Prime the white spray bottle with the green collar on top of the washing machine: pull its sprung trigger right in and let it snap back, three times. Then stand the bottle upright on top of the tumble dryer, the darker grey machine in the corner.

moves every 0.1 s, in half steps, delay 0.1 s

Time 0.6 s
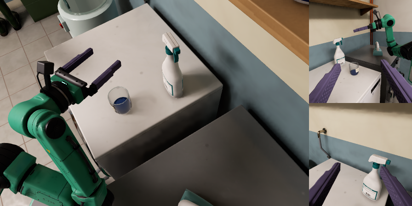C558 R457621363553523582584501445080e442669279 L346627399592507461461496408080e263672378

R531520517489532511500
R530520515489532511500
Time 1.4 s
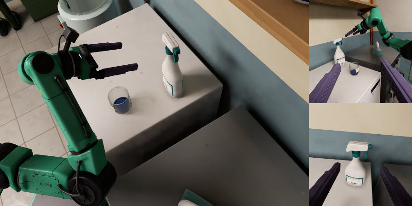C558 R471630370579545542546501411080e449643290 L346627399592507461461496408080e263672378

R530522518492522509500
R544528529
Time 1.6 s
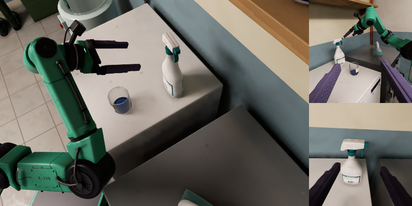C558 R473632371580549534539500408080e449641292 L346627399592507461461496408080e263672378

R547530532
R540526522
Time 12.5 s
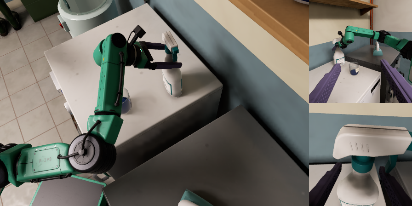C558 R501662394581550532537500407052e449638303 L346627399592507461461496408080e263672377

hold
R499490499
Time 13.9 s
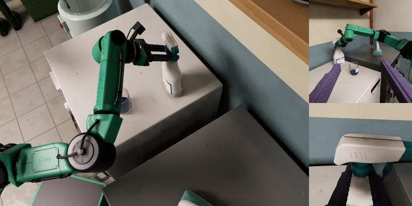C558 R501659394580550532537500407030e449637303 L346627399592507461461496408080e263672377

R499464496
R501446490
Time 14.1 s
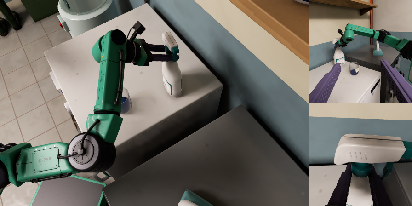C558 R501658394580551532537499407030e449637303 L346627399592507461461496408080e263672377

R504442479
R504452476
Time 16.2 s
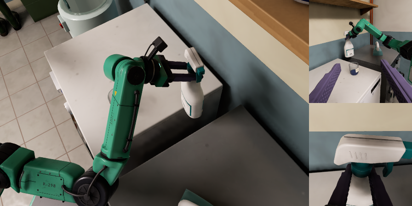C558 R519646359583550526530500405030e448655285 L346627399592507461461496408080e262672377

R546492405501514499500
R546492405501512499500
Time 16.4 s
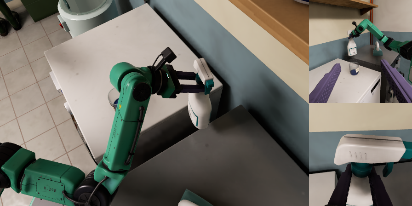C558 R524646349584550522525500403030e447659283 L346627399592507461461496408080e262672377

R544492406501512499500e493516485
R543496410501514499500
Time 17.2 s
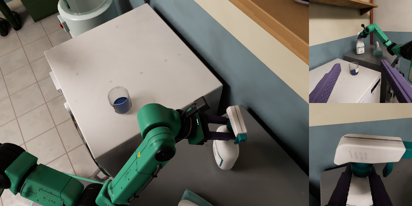C558 R539655321586550511513500401030e442670277 L346627399592507461461496408080e263672377

R493514499
R493504499
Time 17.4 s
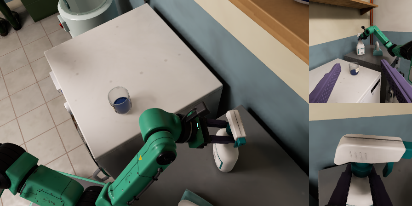C558 R539659321586550511513500401030e441671277 L346627399592507461461496408080e263672377

hold
hold
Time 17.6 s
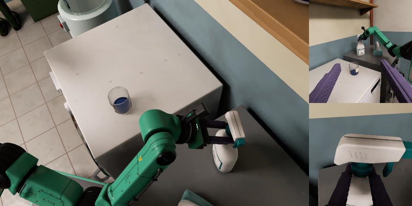C558 R539659321586549511513500401030e441671277 L346627399592507461461496408080e263672377

hold
R499500499500500503516
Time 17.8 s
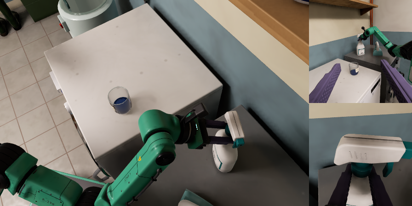C558 R539659321586549511513500401030e441671277 L346627399592507461461496408080e263672377

hold
R497500497500500500500
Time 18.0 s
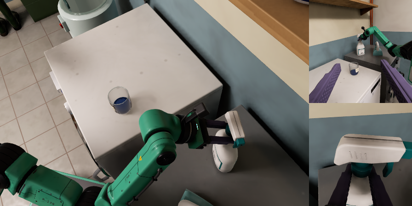C558 R539659321586550511513500401038e441671277 L346627399592507461461496408080e263672377

hold
R494496497
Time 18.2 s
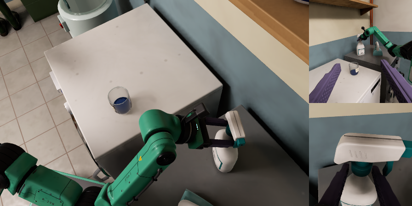C558 R539659321586550511513500401046e441671277 L346627399592507461461496408080e263672377

R476484496
R452472492
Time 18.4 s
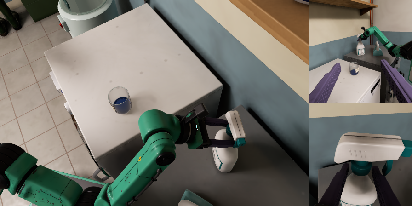C558 R538659321586550511513500401046e441671277 L346627399592507461461496408080e263672377

R435458489
R426448487
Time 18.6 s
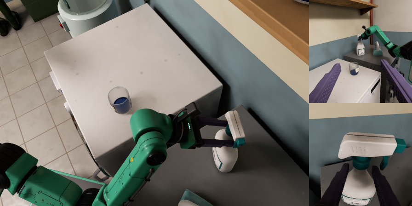C558 R530654320586550511513500401046e440673276 L346627399592507461461496408080e263672377

R426442487
R431440488
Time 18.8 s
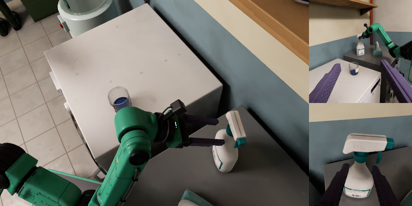C558 R524650319586549511513500401046e439673275 L346627399592507461461496408080e263672377

R441444492
R452454492
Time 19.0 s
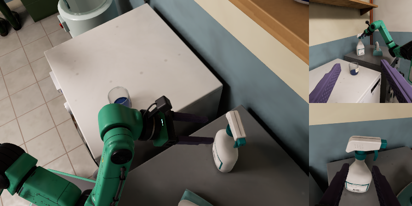C558 R518644318586549511513500401046e440672275 L346627399592507461461496408080e263672377

R472470495
hold
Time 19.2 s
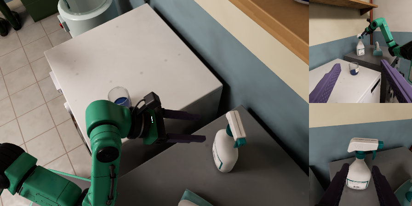C558 R513640318586550511513500401046e441670276 L346627399592507461461496408080e263672378

hold
hold
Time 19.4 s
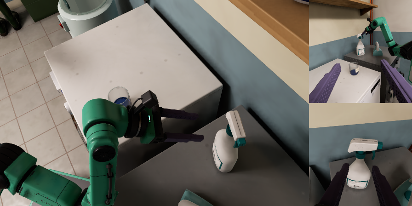C558 R513639318586550511513500401046e441670276 L346627399592507461461496408080e263672378

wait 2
R499500499
R500502500
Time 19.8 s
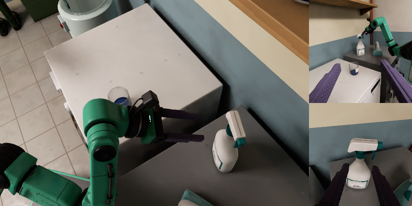C558 R513639318586550511513500401046e441670276 L346627399592507461461496408080e263672377

hold
R499498499
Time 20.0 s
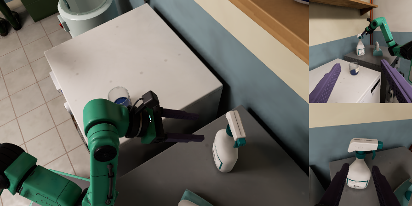C558 R513640318586550511513500401046e441670276 L346627399592507461461496408080e263672377

hold
R499496499500500500534
hold
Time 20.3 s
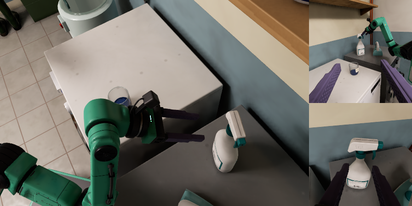C558 R513640318586550511513500401046e441670276 L346627399592507461461496408080e263672377

hold
hold
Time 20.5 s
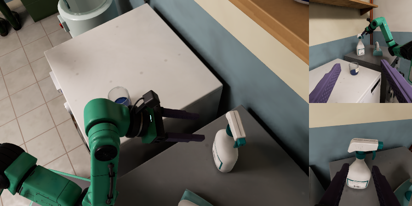C558 R513639318586550511513500401066e441669276 L346627399592507461461496408080e263672377

hold
hold
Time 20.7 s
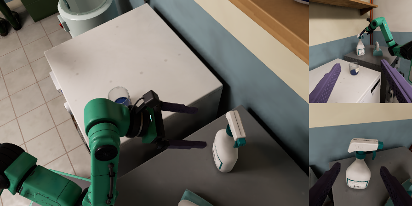C558 R513639318586550511513500401080e441669276 L346627399592507461461496408080e263672377

hold
hold
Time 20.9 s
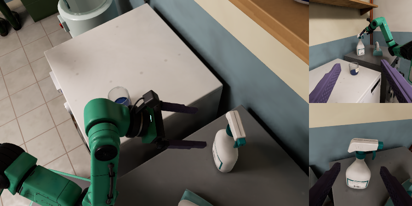C558 R513639318586550511513500401080e441669276 L346627399592507461461496408080e263672377

hold
hold
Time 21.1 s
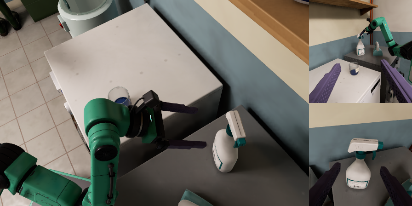C558 R513639318586550511513500401080e441669276 L346627399592507461461496408080e263672377

hold
hold
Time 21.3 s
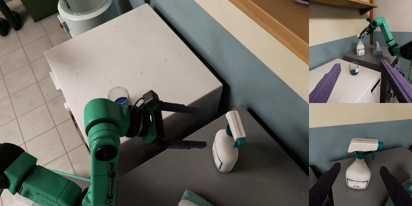C558 R513639318586550511513500401080e441669276 L346627399592507461461496408080e263672377

done
